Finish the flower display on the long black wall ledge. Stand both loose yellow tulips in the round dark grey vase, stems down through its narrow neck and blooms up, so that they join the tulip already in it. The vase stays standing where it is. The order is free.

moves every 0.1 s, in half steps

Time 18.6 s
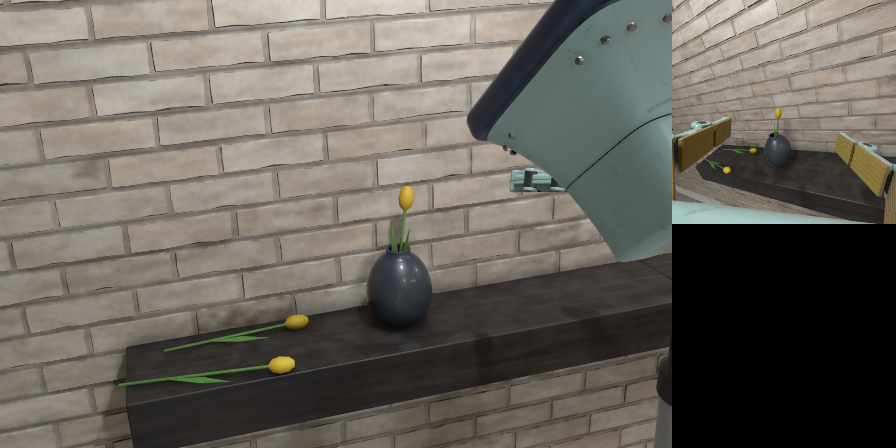C521 R581598537438521576577536553176e612494395

R500500500500500500460
R493502502502496494460
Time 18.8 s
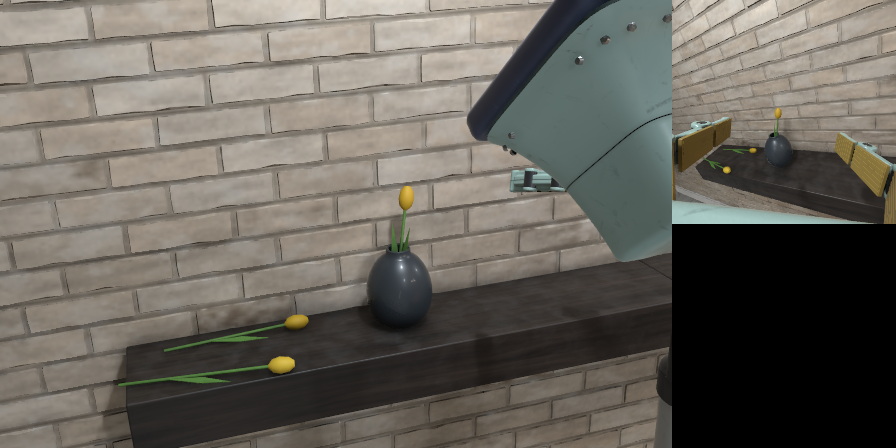C521 R581598537438521575577535553176e612494395

R483508506508490486460
R468514511514482475460
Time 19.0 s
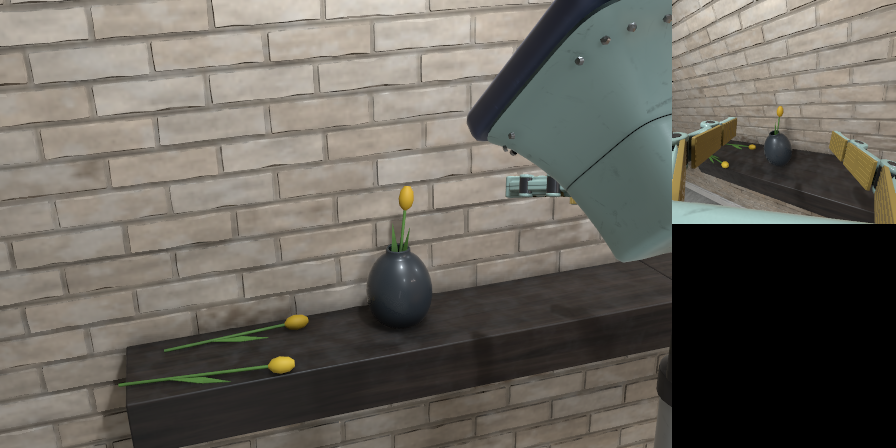C521 R578599538436523573576528558155e612494397

R456520515519474467460
R446522518524466460460
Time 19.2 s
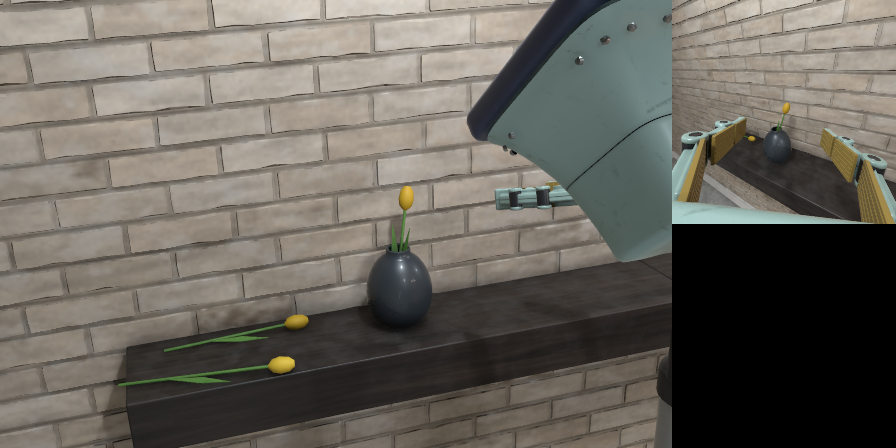C521 R573601540432526568572512568133e613494401

R441528520529462457460
R436530523531460456460
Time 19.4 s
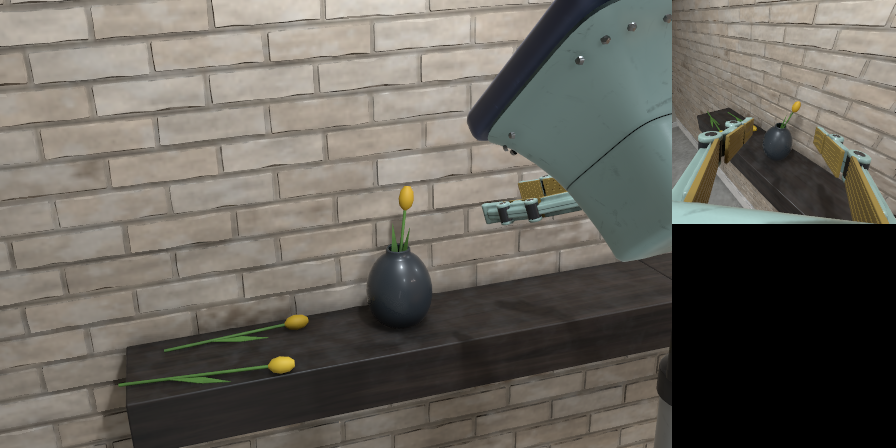C521 R566604542427531561562492578106e614494407

R432530521533458457460
R432528521534456460460
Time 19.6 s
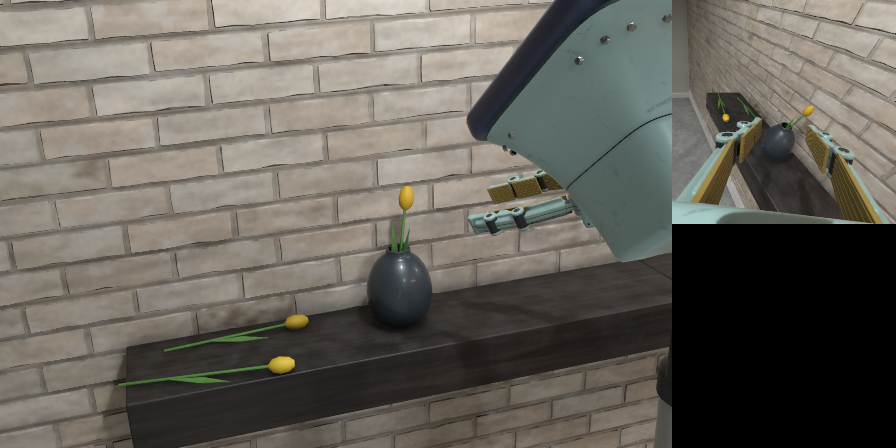C521 R558607545423536553545472585077e614495414

R434530522536456462460
R434530522539456464470
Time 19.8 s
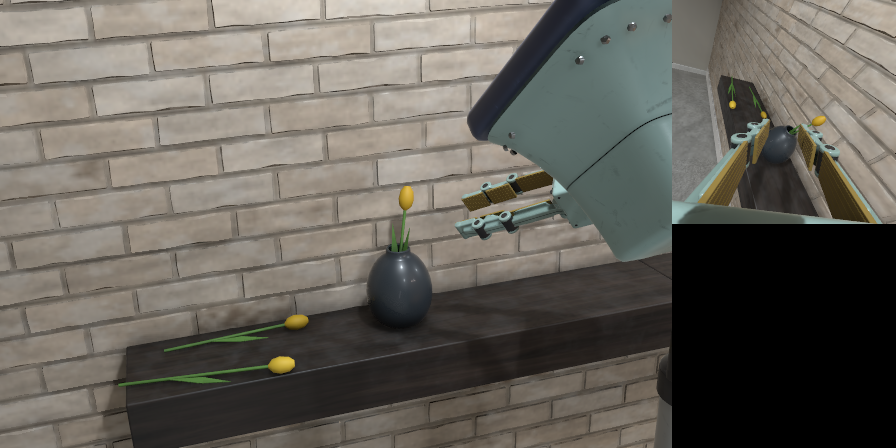C521 R551611547421541545525455586048e614496421

R432530521541456466500
R431530523540454468500
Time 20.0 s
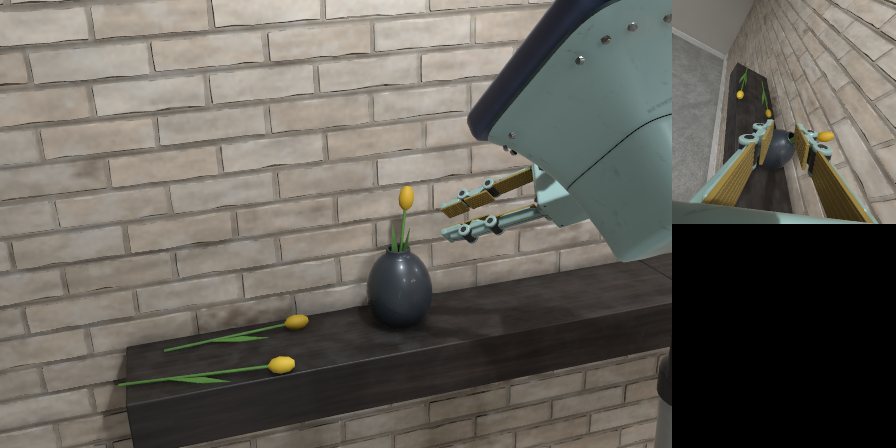C521 R543614549419545538504440580040e612497428

R431532523540454468500
R431532523541454471500
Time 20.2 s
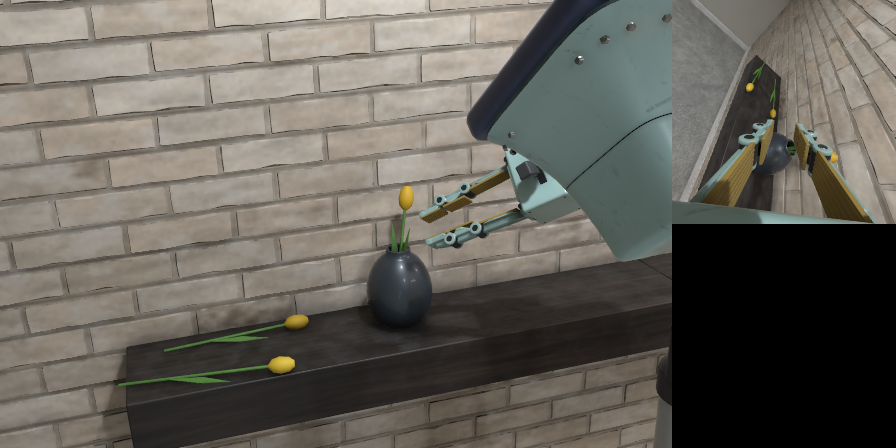C521 R536618552419550530482430569040e610499435

R432530521542454473500
R433532524543454476500
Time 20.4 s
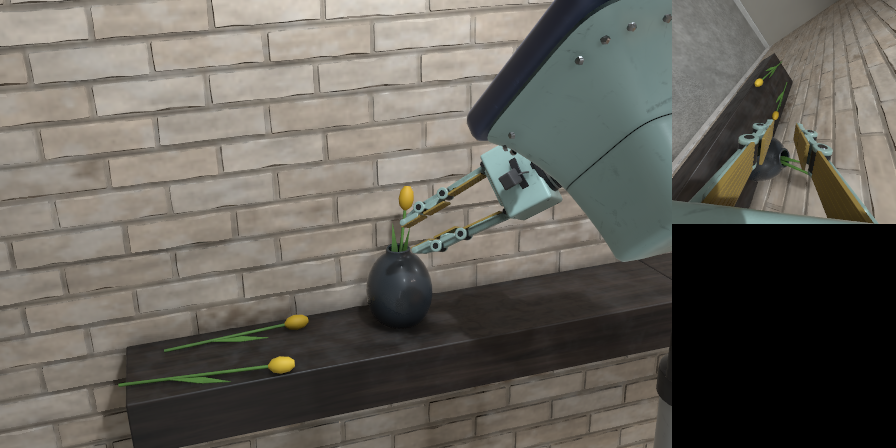C521 R528621555419554524463423552040e607500442

R434532522543452476500
R434532522545452476500
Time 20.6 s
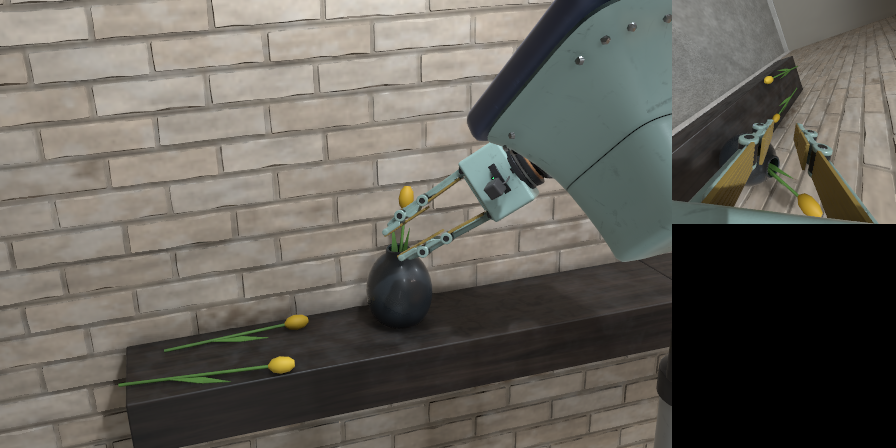C521 R521625557421558518448420530040e604503448

R431532523545454478500
R432534521544452480500
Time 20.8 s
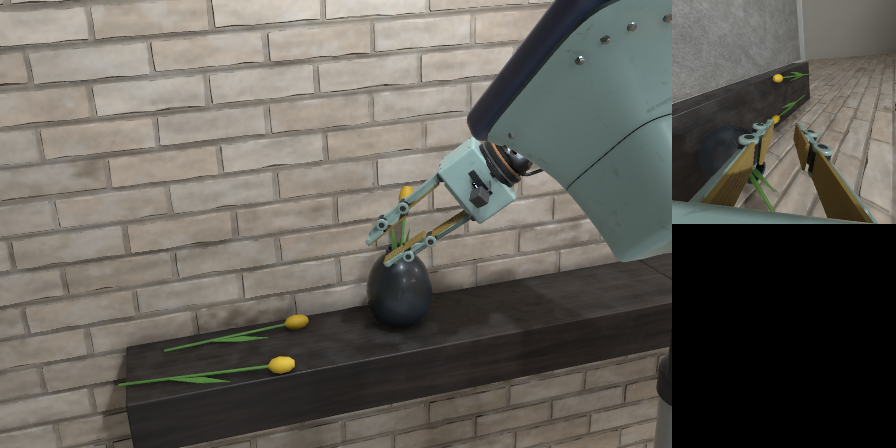C521 R513628559423563513438422506040e600505454

R432534521543452482500
R433534524545452483500
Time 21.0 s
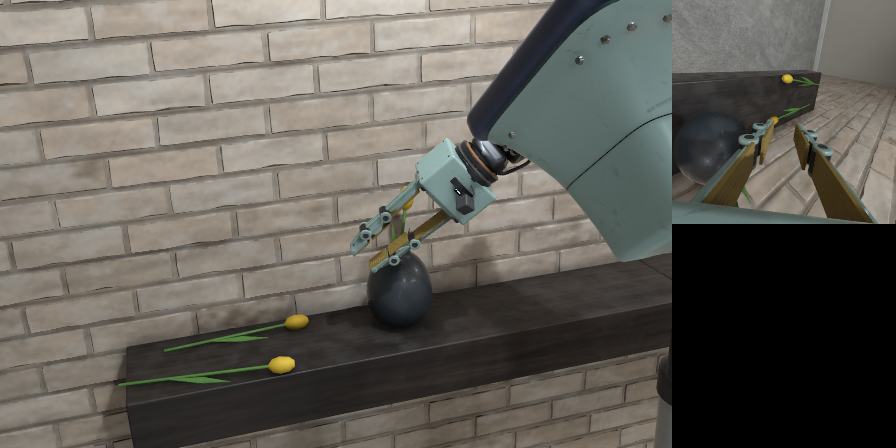C521 R506632562426566509433428481040e595508460

R434534522545452483500
R434534522544452485500
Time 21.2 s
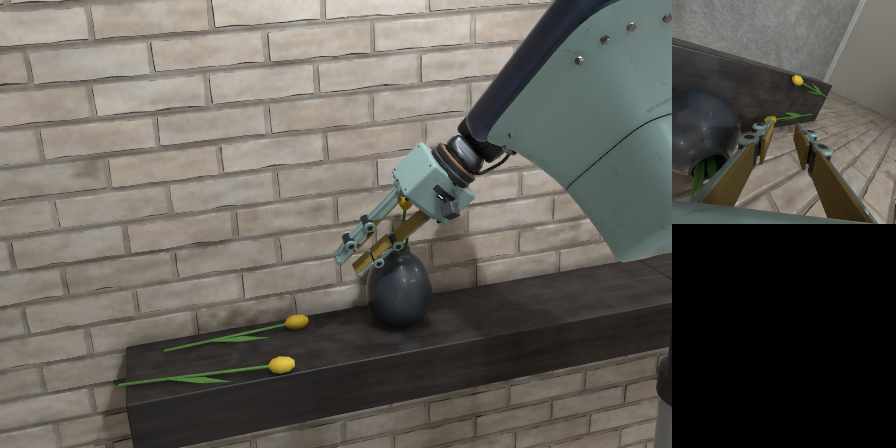C521 R498636564429570506435438457040e590511465

R434534522544450487500
R435536520544450487500
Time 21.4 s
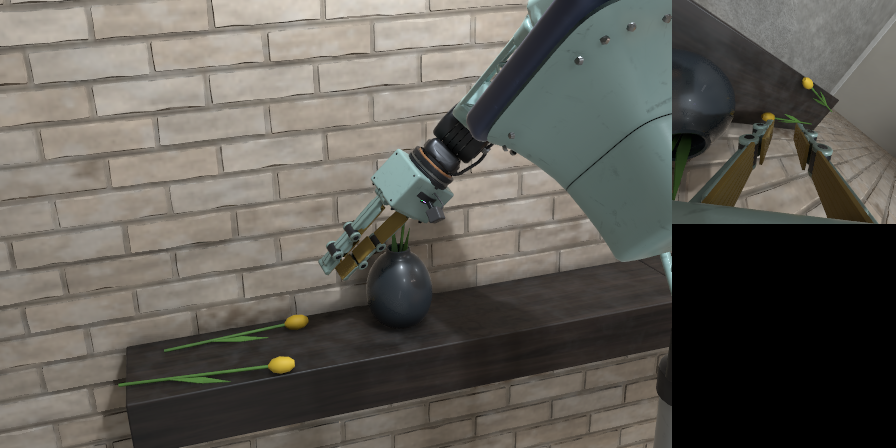C521 R491640567432573503443450435040e585514470

R437536519544450487500
R439536520544450487500
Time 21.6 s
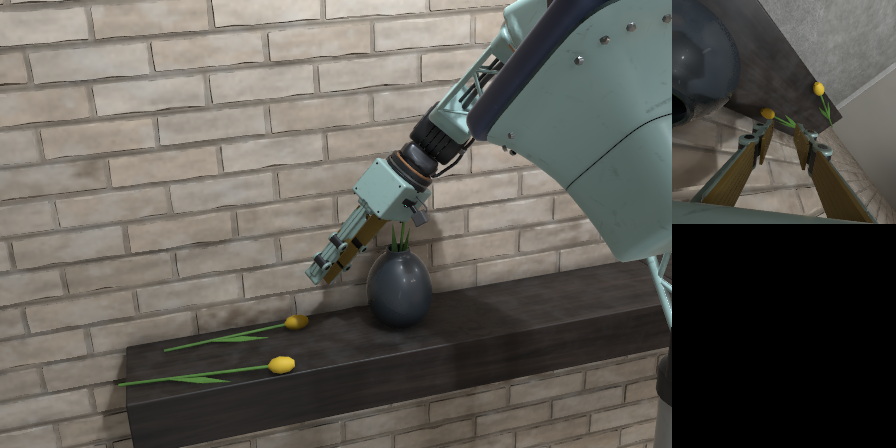C521 R484644569436577502455465418040e580517474

R441538520544448487500
R442538517542448486500
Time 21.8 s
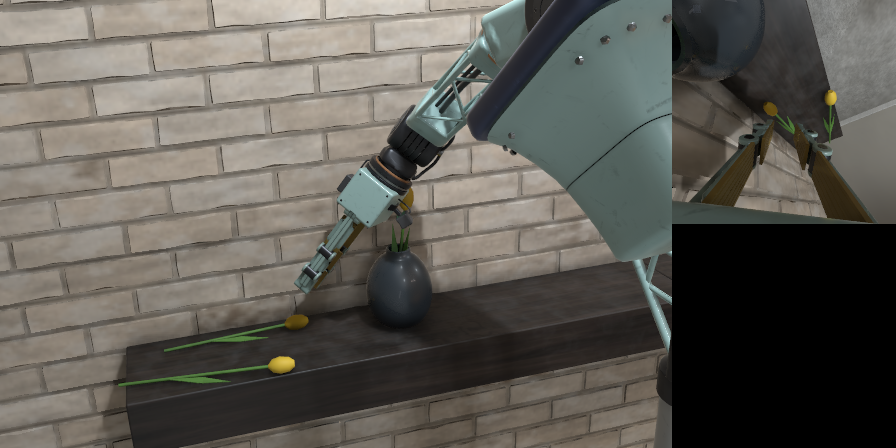C521 R478648571440580501473481406040e574520477

R445538516541448488500
R453536512538452489500
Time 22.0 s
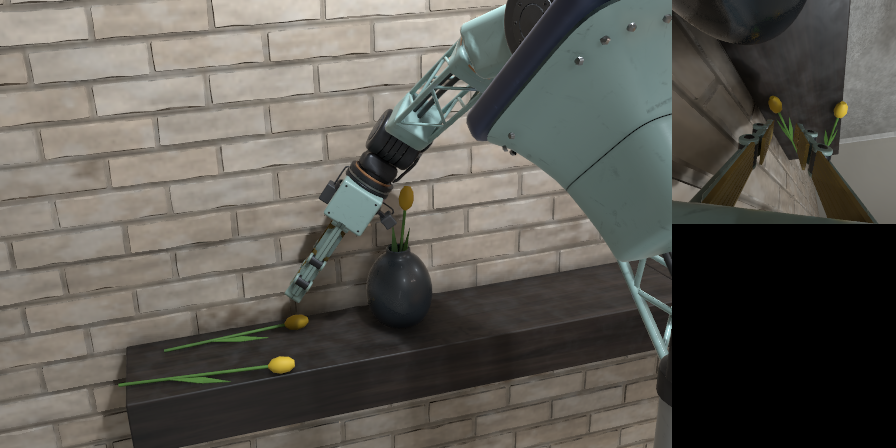C521 R472652573444583501492496400040e569524480

R460536510534456489500
R469528508530462490500
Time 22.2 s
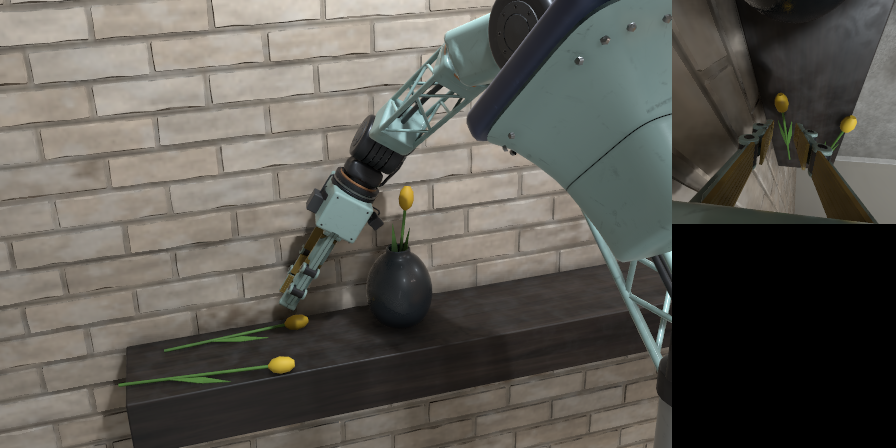C521 R468656574447585502509508401040e564527482

R479524505524468492500
R486518503517478496500
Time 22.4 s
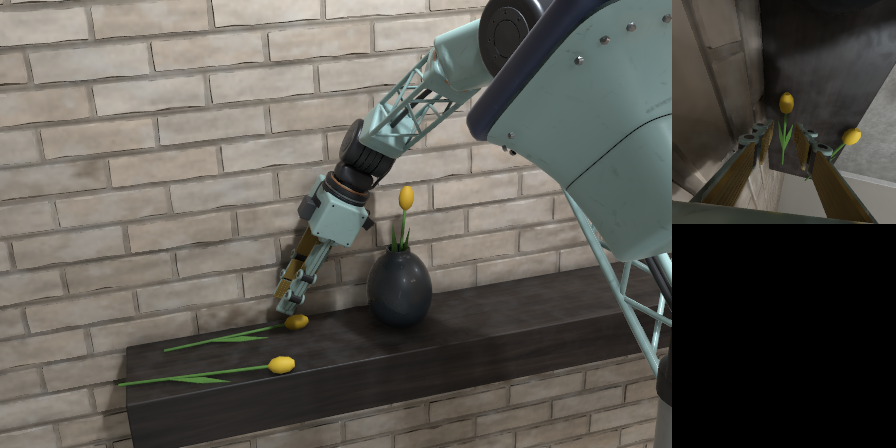C521 R466659574449586503521516403040e561528483

R493512502511486498500
R496506500507494498500
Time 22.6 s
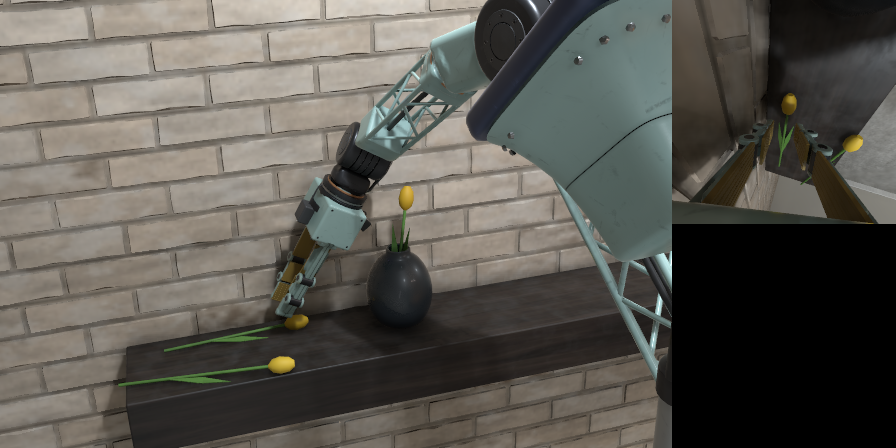C521 R465660575450587504526519405040e560529483

R498500499503498499500
hold
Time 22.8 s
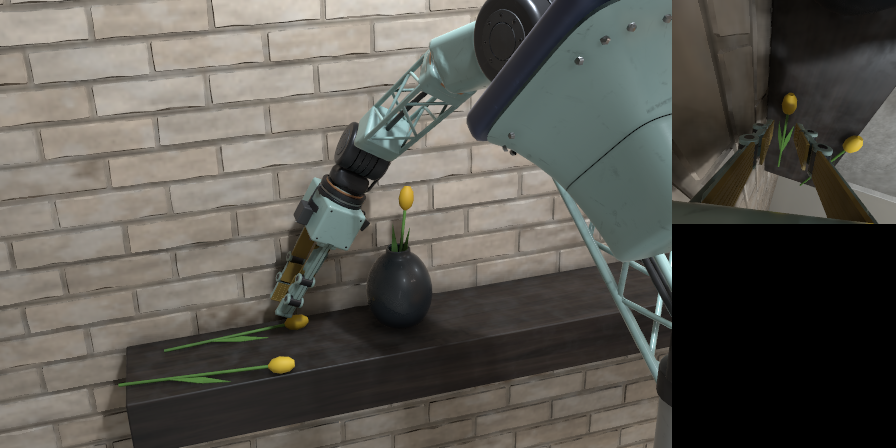C521 R465660575450587504526519405040e560529483

hold
R501502498500500500480
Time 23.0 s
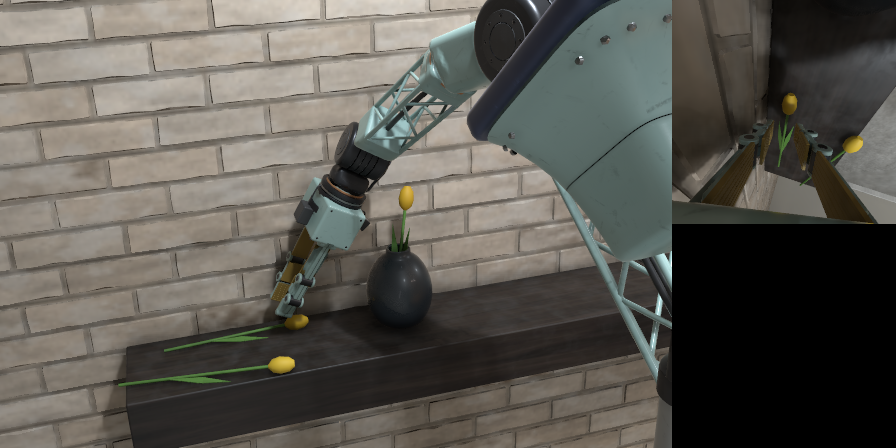C521 R465660574450587504526519405040e560529483

R495516496
R489530494
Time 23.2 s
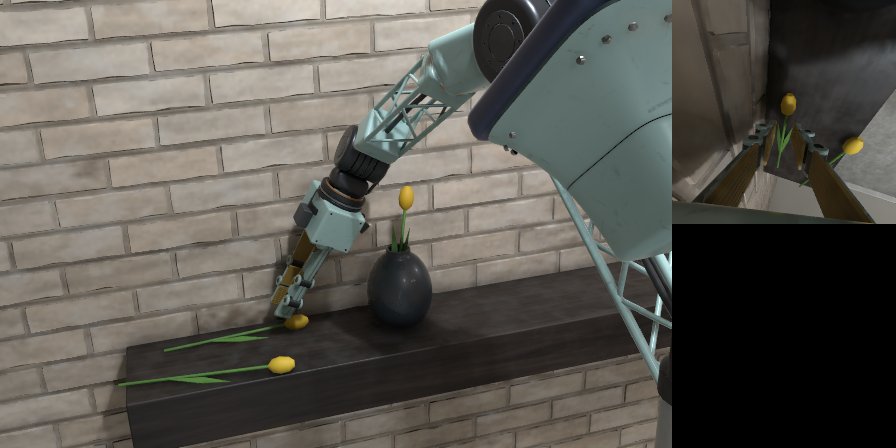C521 R464662574450587504526519405024e559529483

R485538494
R484536498
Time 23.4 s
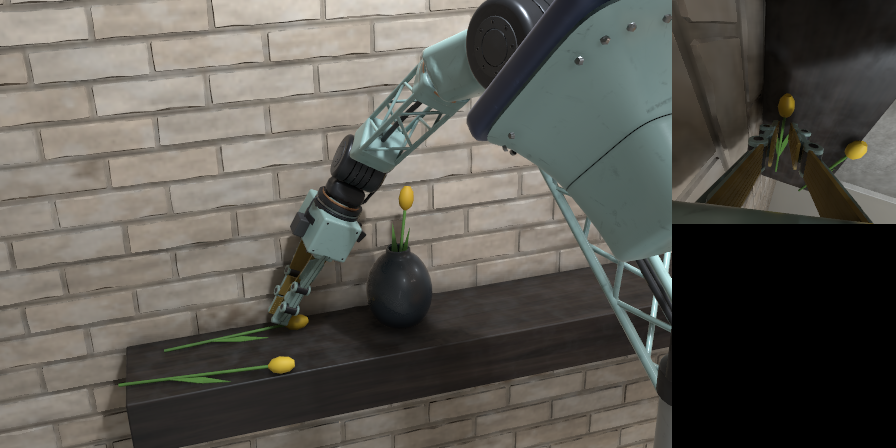C521 R462666573450587504526519405020e558531484

R485528501
R487522501
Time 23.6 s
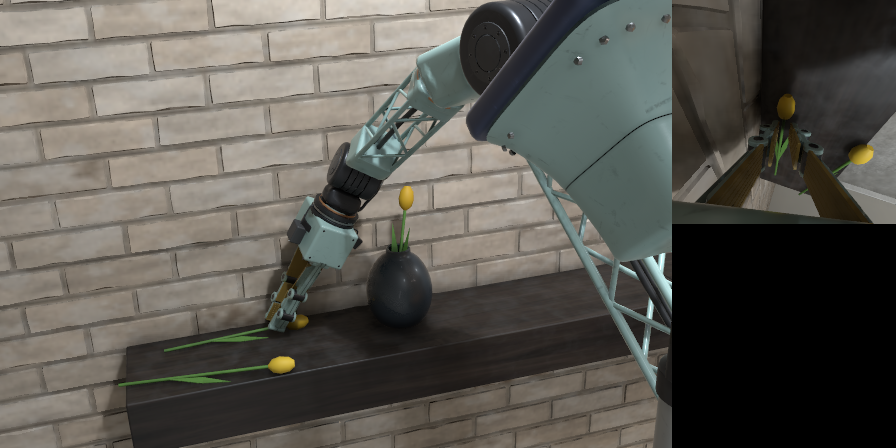C521 R461669573451587504526519405020e556532485

R491512501
R496508500
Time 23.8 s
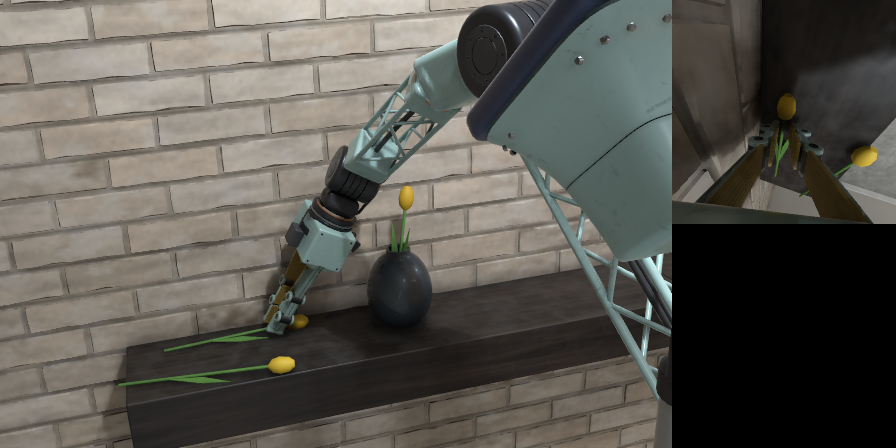C521 R460670574450587504526519405020e555533486

hold
hold
hold
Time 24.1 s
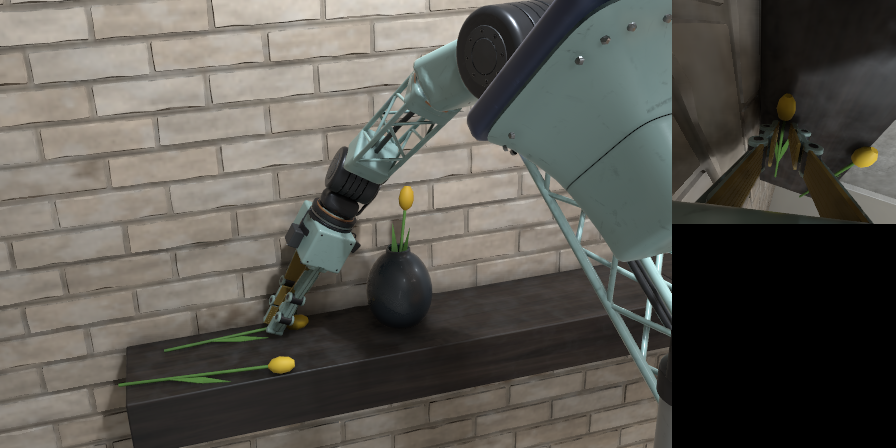C521 R460671573450587504526519405020e555533486

R500500500500500500488
hold
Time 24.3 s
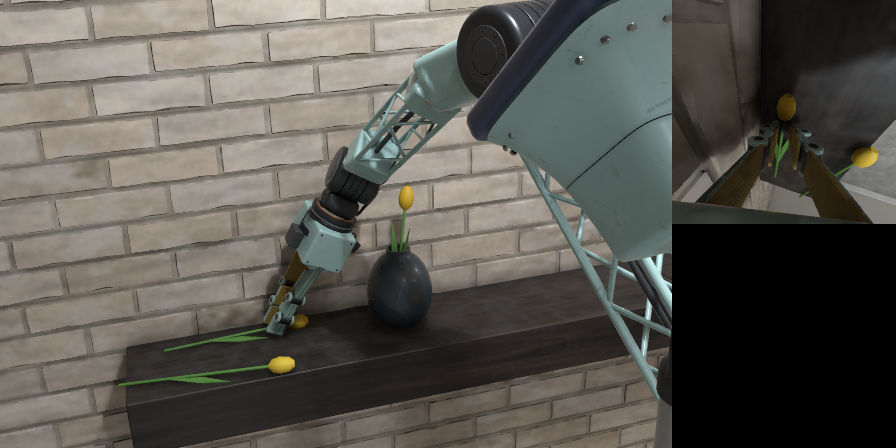C521 R460671573450587504526519405018e555533486

hold
hold
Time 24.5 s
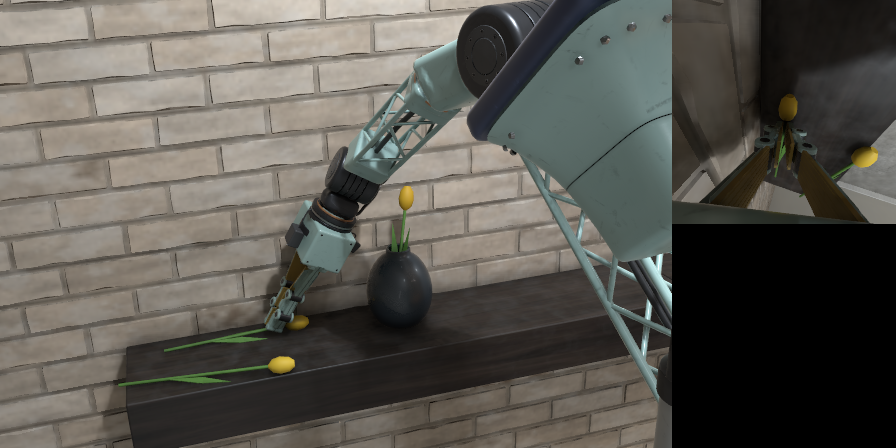C521 R460671573450587504526519405006e555533486

R500500500500500500497
hold
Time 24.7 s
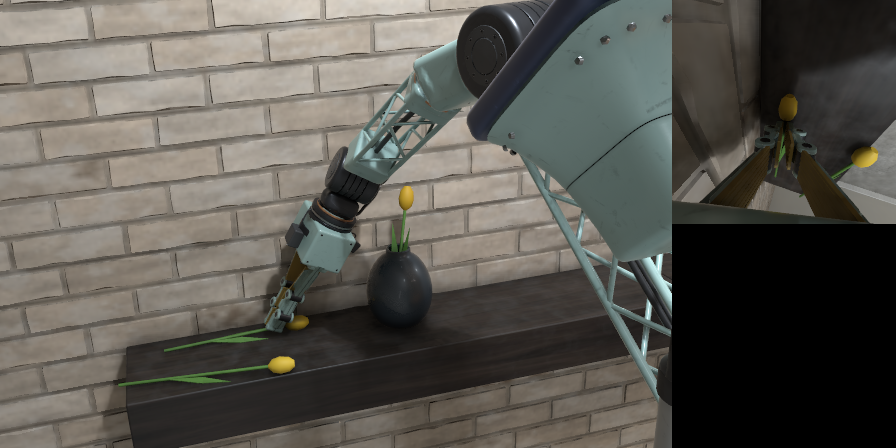C521 R460671573450587504526519405005e555533486

hold
hold
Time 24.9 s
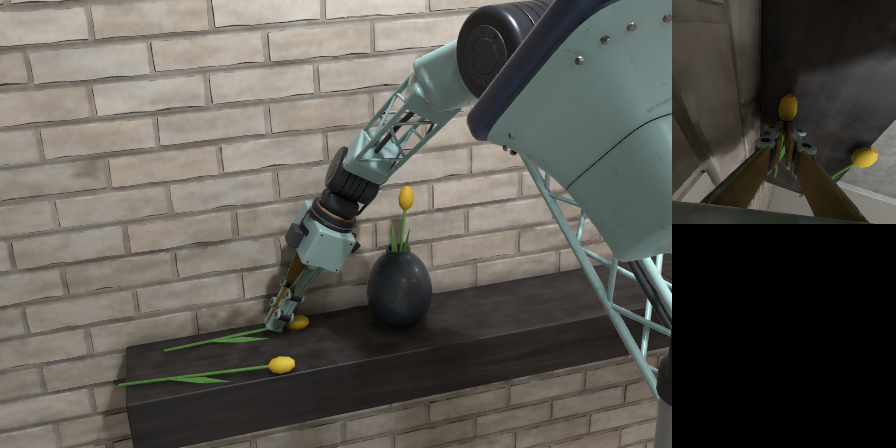C521 R460671573450587504526519405004e555533486

R502478494503498499500
R506452485505496493500
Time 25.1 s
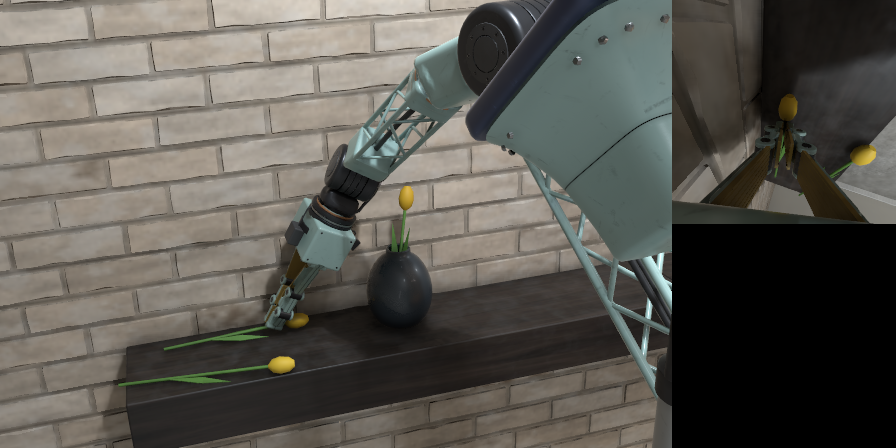C521 R460668573451587504527520406004e555533485

R510422478509494488500
R512406479514490486500
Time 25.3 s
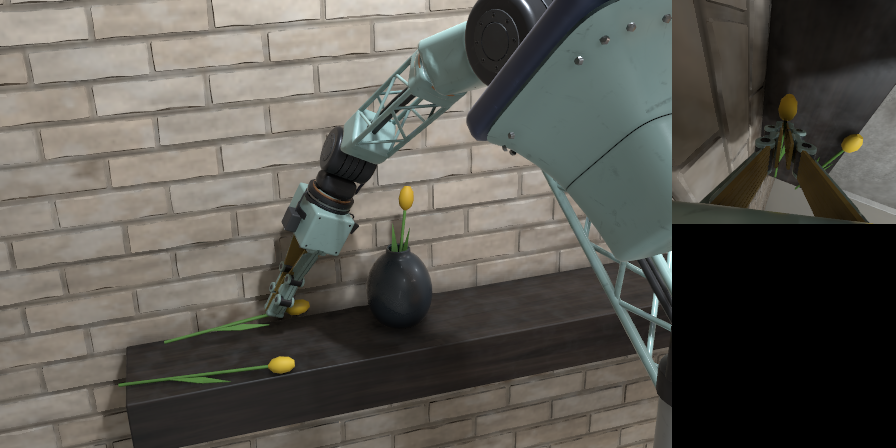C521 R461659570455589507531523408004e557528480

R517398483515488484500
R519396488515488482500
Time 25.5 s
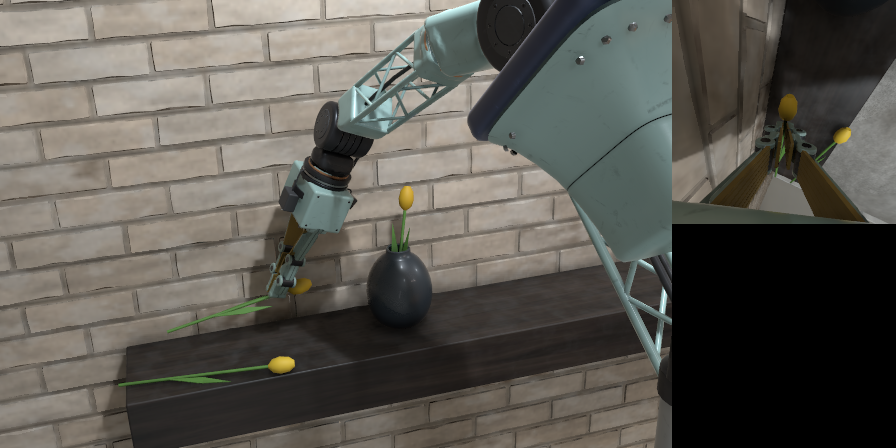C521 R463647569459591510536526411004e559523473

R521398495517486478500
R525398501519486477500
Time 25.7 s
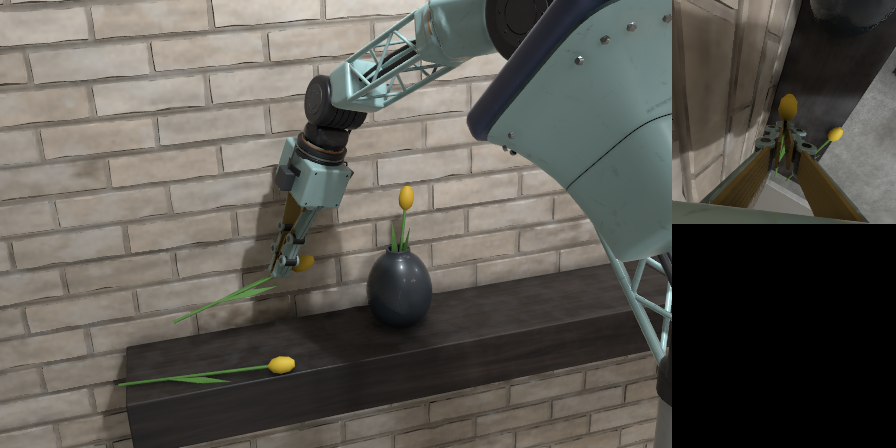C521 R466636568466593514543529415004e560519467

R529400509522484476500
R530404511522484476500
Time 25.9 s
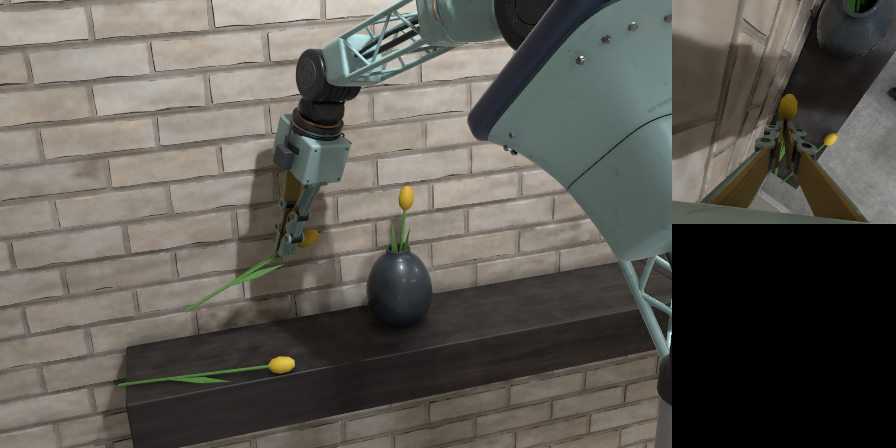C521 R469625569472594520551532420004e562517462

R532410516523484474500
R535416522523484474500
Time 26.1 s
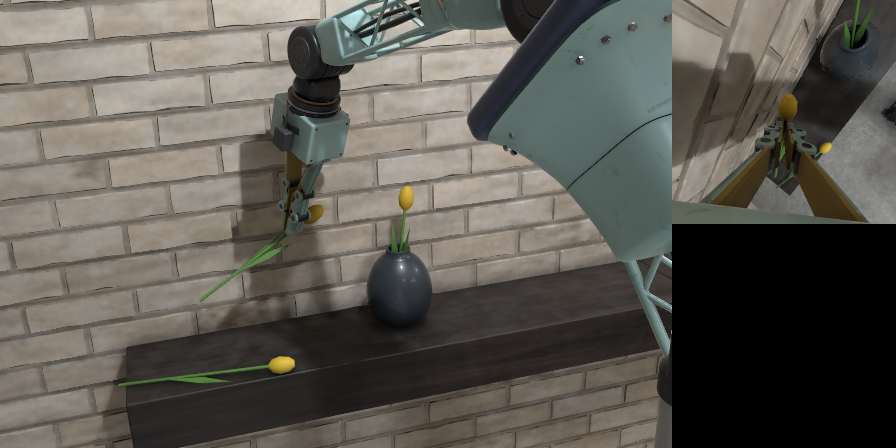C521 R473616571479594526559534426004e563515459

R534420523523484474500
R538424525524484475500
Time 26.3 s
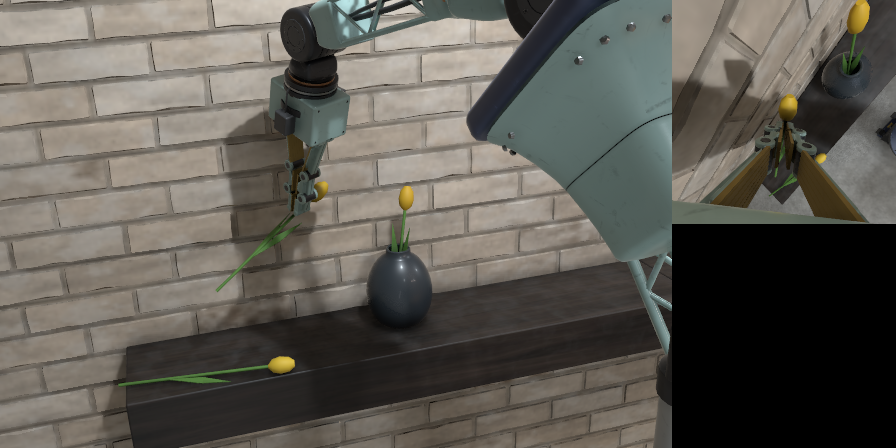C521 R477607573485593533566534433004e563513456

R541428526524484475500
R543432527524484475500
